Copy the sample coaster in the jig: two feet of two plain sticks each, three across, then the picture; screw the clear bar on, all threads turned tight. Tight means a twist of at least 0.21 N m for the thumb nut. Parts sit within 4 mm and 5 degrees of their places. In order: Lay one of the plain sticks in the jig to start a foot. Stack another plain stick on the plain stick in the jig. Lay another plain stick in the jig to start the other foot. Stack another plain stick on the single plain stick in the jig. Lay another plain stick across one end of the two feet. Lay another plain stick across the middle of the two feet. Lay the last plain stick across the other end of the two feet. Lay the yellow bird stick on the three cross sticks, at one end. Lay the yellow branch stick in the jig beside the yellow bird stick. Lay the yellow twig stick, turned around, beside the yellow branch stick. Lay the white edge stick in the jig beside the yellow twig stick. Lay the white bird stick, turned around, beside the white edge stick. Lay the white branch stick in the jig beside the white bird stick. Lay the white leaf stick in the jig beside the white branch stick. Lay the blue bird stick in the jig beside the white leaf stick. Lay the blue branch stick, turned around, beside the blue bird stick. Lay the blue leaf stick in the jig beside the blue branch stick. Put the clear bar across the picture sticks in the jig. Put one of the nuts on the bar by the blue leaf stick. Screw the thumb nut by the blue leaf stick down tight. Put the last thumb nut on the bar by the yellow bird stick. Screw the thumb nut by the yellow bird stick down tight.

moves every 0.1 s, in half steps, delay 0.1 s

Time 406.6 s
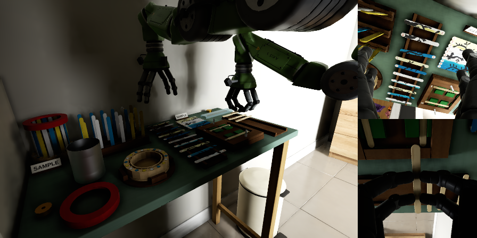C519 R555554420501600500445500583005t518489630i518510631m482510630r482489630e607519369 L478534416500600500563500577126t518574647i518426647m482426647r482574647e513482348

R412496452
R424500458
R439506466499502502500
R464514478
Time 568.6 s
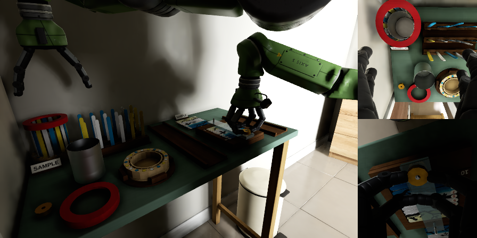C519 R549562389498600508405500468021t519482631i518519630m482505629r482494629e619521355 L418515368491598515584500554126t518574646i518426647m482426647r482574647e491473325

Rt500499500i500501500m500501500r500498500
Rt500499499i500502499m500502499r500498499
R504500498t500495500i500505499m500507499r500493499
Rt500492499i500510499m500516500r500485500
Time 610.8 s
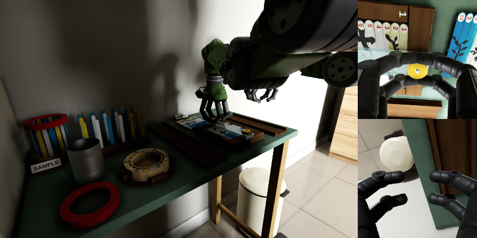C519 R585551442500600500405500469032t519476631i518524631m482523630r482477630e613513373 L530562415500600500449500586000t519503630i518495631m482497631r482506631e534506338

L499500497501626498500t500505499i500501496m500498496r500498496
L499498497501600498500t500515501i500488499m500486499r500512499
L500498500500552500500t500519501i500483500m500480500r500516500
Lt500519502i500483501m500479502r500516501
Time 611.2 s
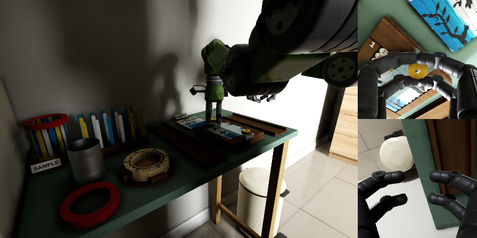C519 R585551441500600501405500469032t519476631i518524631m482523630r482477630e613513373 L530562415500600500523500597000t519505629i518493630m482497629r482507630e534508338

Lt500509500i500489501m500488501r500510501
Lt500502500i500496500m500496500r500504500
hold
Li500501500m500501500r500499500
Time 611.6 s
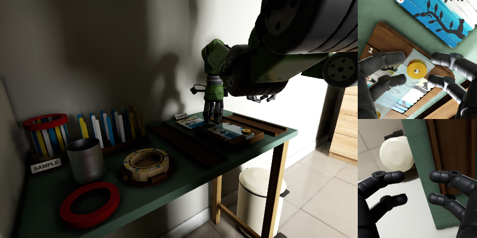C519 R585551442500600500405500469032t519476631i518524631m482523630r482477630e613513373 L530562415500600500535500594032t519524631i518476630m482476630r482523631e534508339

L499498497501494498500
L499496497499468497500
L502494497501442496500
L504494498501428496500
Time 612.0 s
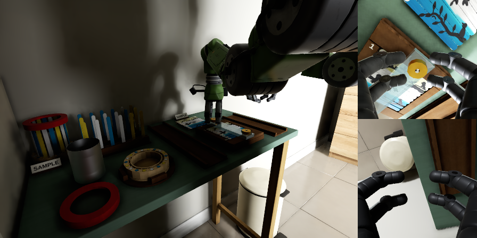C519 R585551441500600500405500469032t519476631i518524631m482523630r482477630e613513373 L530562415501600500521500598030t519523631i518477630m482477630r482523631e534508339

L508496498500426493500
L514496505500426493500
L518498510502426494500
L514500512503426495500
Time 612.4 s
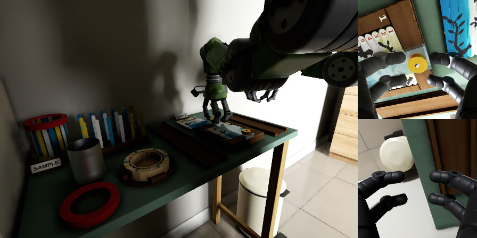C519 R585551441500600500405500469032t519476631i518524631m482523630r482477630e613513373 L532561416505600502469500595030t519523631i518477630m482477630r482523631e534506338

L506502509503434495500
L501502506502460497500
L500500500t500497500i500503500m500503500r500497500
L499498497500498500500t500495500i500505500m500504500r500495500
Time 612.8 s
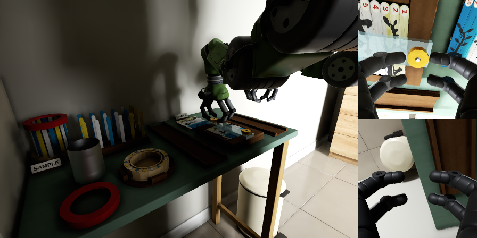C519 R585551441500600500405500469032t519476631i518524631m482523630r482477630e613513373 L534562418507600506436500577030t519523631i518477630m482477630r482523631e534505338

Lm500504500r500495500
Lt500501500i500505500m500504501r500495500
L501500498i500499500m500504500r500495500
Lm500505500r500495500
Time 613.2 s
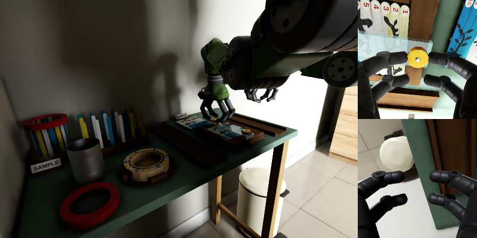C519 R585551442500600500405500469032t519476631i518524631m482523630r482477630e613513373 L534562418507600506436500577024t519521631i518481631m482482631r482517631e534505338

Li500499500m500505500r500495500
Lm500505500r500495500
Lm500505500r500495500
Lm500505500r500495500
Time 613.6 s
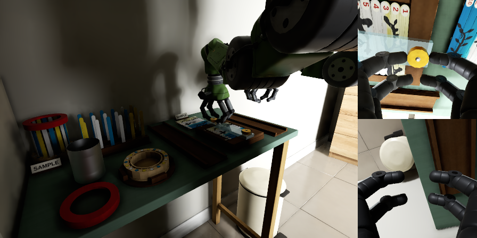C519 R585551441500600500405500469032t519476631i518524631m482523630r482477630e613513373 L534562418507600506436500577027t519522631i518479631m482487630r482511631e534505338

L499498497m500505500r500495500
Lm500505500r500495500
Lm500505500
Lt500493498i500507497m500506497r500494496
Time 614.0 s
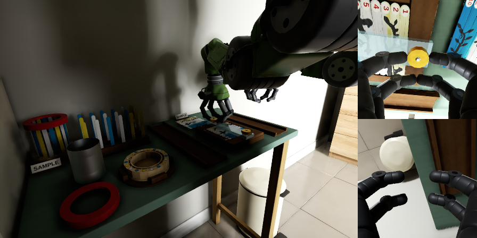C519 R585551441500600500405500469032t519476631i518524631m482523630r482477630e613513373 L534562418507600506436500577027t519522631i518479631m482492631r482506631e534505338

Lt500485494i500517491m500515490r500485489
Lt500496500i500501500m500502499r500498499
Lt500492497i500510496m500511494r500489494
Lt499486492i500519489m500519486r500481486
Lt500482488i500526483m500524480r500476480
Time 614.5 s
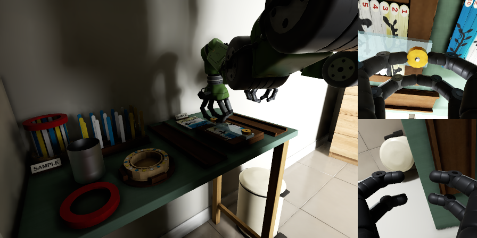C519 R585551442500600500405500469032t519476631i518524631m482523630r482477630e613513373 L534562418507600506436500577022t519519631i518481630m482494630r482505630e534505338

hold
L502498497500506500500t500481489i500525484m500525480r500475480
L503496492500528500500i500525485m500524482
L504496491500550500500
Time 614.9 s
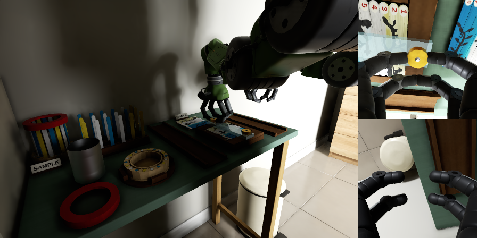C519 R585551442500600500405500469032t519476631i518524631m482523630r482477630e613513373 L534562418507600505437500578020t520518630i518482629m482495630r482505630e534505338

L505498489500562500500
L505498489500560500500
L503498492500538500500
L502498494500516500500
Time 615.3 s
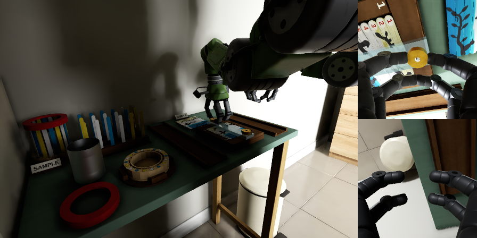C519 R585551441500600500405500469032t519476631i518524631m482523630r482477630e613513373 L534562417508600502474500597020t518517631i518482630m482495630r482505630e534506338

hold
hold
L499498497500500500500
hold
hold
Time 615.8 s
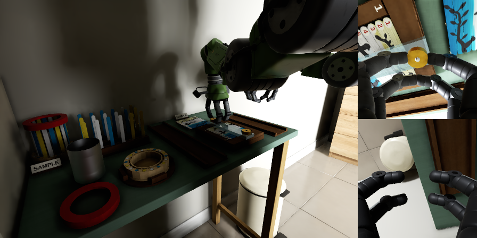C519 R585551442500600500405500469032t519476631i518524631m482523630r482477630e613513373 L534562416508600502477500597020t518517631i518482630m482495630r482505630e534506338

hold
L499498497500500500500
hold
Lm500523482
Lt501482488m500523481r500477480
